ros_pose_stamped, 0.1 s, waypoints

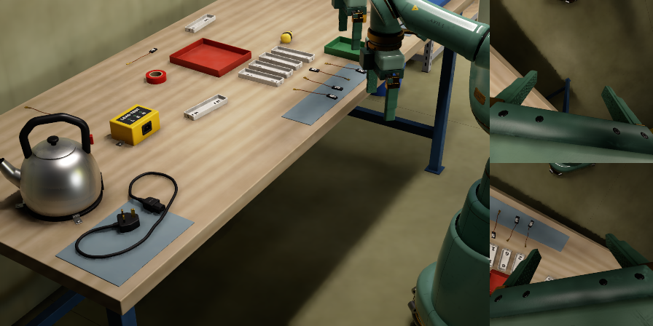R 461 -114 264, 0 0 -100, 0 100 0, 110. L 503 275 289, 0 0 -100, 0 100 0, 110. Base. Camera 955 1566 1006, -11 -83 -54, -99 15 -2
right_pose: {position: {x: 0.4609, y: -0.1142, z: 0.2644}, orientation: {x: -0.001, y: 1.000, z: 0.000, w: 0.000}}
right_gripper: {position: 0.1100}
left_pose: {position: {x: 0.5033, y: 0.2753, z: 0.2891}, orientation: {x: 0.001, y: -1.000, z: 0.000, w: 0.000}}
left_gripper: {position: 0.1100}
base: {forward: 0.0000, left: 0.0000, turn_left: 0.000}

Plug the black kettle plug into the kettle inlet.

right_pose: {position: {x: 0.4613, y: -0.1139, z: 0.2644}, orientation: {x: -0.001, y: 1.000, z: 0.000, w: 0.000}}
left_pose: {position: {x: 0.5037, y: 0.2757, z: 0.2891}, orientation: {x: 0.000, y: -1.000, z: 0.000, w: 0.000}}
base: {forward: 0.0277, left: 0.0313, turn_left: -0.072}
